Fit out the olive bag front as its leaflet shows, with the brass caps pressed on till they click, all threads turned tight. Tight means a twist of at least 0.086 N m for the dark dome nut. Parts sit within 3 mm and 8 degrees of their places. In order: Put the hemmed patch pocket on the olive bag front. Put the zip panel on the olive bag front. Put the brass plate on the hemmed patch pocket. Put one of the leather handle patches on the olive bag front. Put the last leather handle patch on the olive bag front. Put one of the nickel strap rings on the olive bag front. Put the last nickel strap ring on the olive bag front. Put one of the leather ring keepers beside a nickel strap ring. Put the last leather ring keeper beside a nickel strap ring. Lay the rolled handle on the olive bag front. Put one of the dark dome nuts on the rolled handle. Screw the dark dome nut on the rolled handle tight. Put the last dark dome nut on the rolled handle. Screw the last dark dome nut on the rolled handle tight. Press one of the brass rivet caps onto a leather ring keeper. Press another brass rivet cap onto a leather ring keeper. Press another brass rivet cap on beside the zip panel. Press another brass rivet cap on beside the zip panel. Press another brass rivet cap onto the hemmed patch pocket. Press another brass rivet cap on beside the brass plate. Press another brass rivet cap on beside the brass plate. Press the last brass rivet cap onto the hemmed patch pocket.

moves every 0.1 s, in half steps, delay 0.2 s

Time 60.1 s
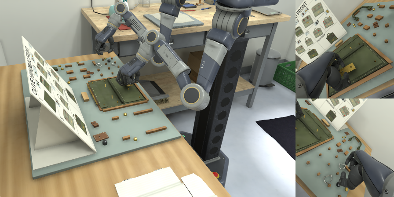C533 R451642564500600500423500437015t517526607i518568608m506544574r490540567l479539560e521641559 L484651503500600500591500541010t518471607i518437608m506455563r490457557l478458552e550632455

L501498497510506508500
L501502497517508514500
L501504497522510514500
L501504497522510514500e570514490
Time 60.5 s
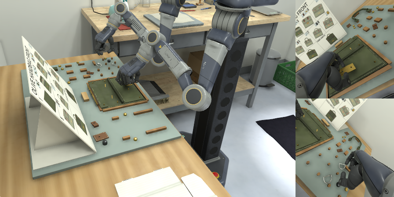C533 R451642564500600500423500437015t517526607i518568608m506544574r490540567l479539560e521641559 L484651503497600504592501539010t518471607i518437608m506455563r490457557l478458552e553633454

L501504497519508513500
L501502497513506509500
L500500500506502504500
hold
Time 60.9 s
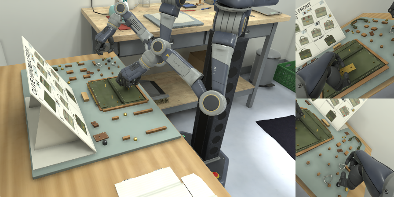C533 R451642564500600500423500437015t517526607i518568608m506544574r490540567l479539560e521641559 L484652503488598518594505533010t518471607i518437608m506455563r490457557l478458552e568636452

hold
hold
Lt498491495r500499499l500500499
hold
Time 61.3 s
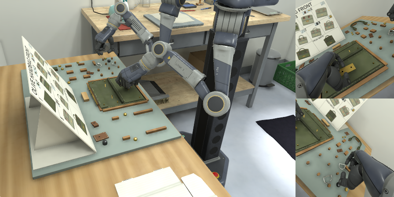C533 R451642564500600500423500437015t517526607i518568608m506544574r490540567l479539560e521641559 L483652503486596523595506532010t518471607i518437608m506455563r490457557l478458552e570637452

L504500498
hold
hold
hold
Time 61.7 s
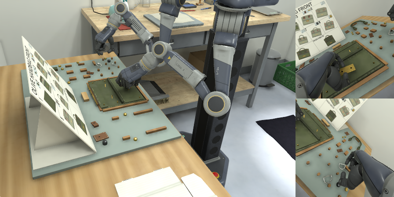C533 R451642564500600500423500437015t517526607i518568608m506544574r490540567l479539560e521641559 L484652503486596523595506532010t516471607i518437608m506455563r490457556l478458551e570637452

L501494502503500501500
L503492501503498503500
L502496499510496507500
L503502501518496511500
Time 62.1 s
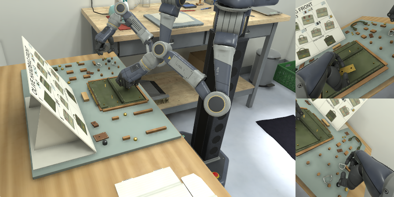C533 R451642564500600500423500437015t517526607i518568608m506544574r490540567l479539560e521641559 L484651503486596524594506532010t516471607i518436608m506455563r490457556l478458551e571637452

L503502501518496511500
L503502501513494509500
hold
L501500502503500501500
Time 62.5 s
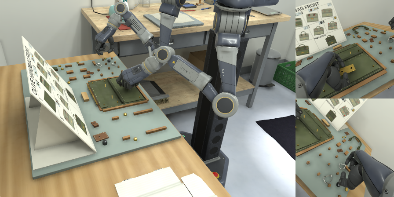C533 R452642564500600500423500437015t517526607i518568608m506544574r490540567l479539560e521641559 L483651503478591534593509536010t516471607i518436608m506455563r490457556l478458551e579638454

hold
hold
hold
L502502499501498502500
L502504499503498503500t501492496
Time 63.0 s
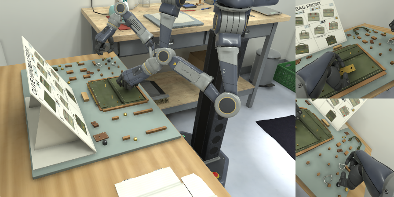C533 R451642564500600500423500437015t517526607i518568608m506544574r490540567l479539560e521641559 L483652504476590536592510537010t516471607i518436608m506455563r490457556l478458551e581638454

L502506499
L502510499503500501500
L503510501
L503512501
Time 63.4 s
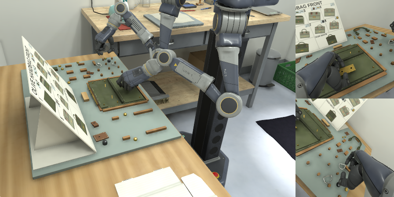C533 R451642564500600500423500437015t517526607i518568608m506544574r490540567l479539560e521641559 L483653503475590537592510538010t516471607i518437608m506455563r490457556l478458551e582637453

L500512500
L500508500
hold
hold
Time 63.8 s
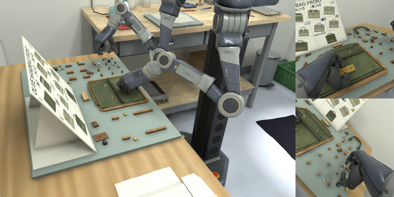C533 R451642564500600500423500437015t517526607i518568608m506544574r490540567l479539560e521641559 L483655503475589538592510538010t517471607i518437608m506455563r490457556l478458551e584637453

Lt500493497i502508497
Lt500498499i501503499
Lt500501500i500499500
L500502500t499502500i499497500
Lt499504501i499496500
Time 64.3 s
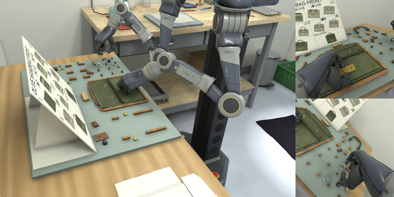C533 R451642564500600500423500437015t517526607i518568608m506544574r490540567l479539560e521641559 L483655503475589538592510538010t518471607i518437608m506455563r490457556l478458551e584637453

Lt499504501
hold
Lt499503500
hold
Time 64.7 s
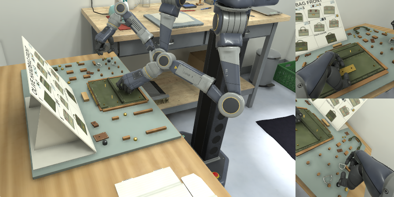C533 R451642564500600500423500437015t517526607i518568608m506544574r490540567l479539560e521641559 L483655503475589538592510538014t518473607i517433608m506455563r490457556l478458551e584637453

Lt498504501
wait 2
L503498501t497511501i499491499m500501505r500500503l500501501
L503492501t495513500m500501506r500502506l501502505
L502482499498496501500t495513500m500499507r501504505l501502504
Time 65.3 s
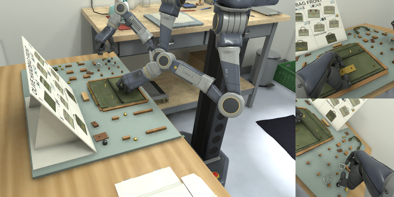C533 R451642564500600500423500437015t517526607i518568608m506544574r490540567l479539560e521641559 L483655503475589538592510538016t518475606i517433608m506455563r490457556l478458551e584637453

L499474494497492499500t499506499m500500506r500502505l501502506
L498478472497480497500t502498499m500500505r500500502
L495486452493466494500t503495499m500501504r500500502l500500504
L490492430490450492500r500500502l500500502
